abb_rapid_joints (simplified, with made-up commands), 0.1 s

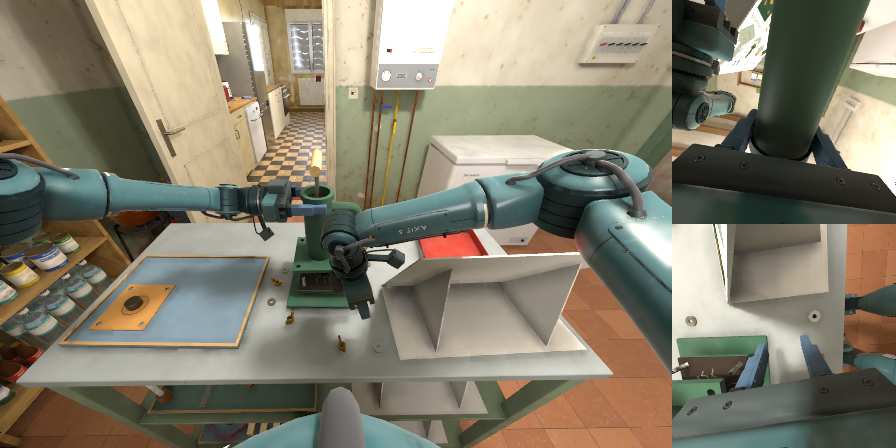R joints 99 13 -111 100 -89 83 -15, 414 -50 89, 5 -23 -97, -98 -18 0, 45. L joints 103 33 -130 76 -140 -58 58, 559 42 262, 5 -100 -2, 100 5 -2, 68. Torso joints 439. Base. Camera 119 1 522, 80 1 -60, 2 -100 0
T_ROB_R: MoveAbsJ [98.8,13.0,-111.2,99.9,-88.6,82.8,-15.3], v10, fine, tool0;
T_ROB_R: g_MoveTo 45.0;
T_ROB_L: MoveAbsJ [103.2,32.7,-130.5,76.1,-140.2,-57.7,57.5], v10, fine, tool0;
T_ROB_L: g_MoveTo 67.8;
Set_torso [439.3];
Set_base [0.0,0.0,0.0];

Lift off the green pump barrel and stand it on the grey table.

T_ROB_R: MoveAbsJ [97.8,12.1,-109.7,94.7,-85.3,83.6,-3.9], v300, fine, tool0;
T_ROB_L: MoveAbsJ [104.2,35.8,-129.7,75.7,-137.8,-54.0,56.8], v300, fine, tool0;
T_ROB_L: g_MoveTo 57.9;
Set_torso [440.3];
Set_base [0.0,-0.1,0.0];
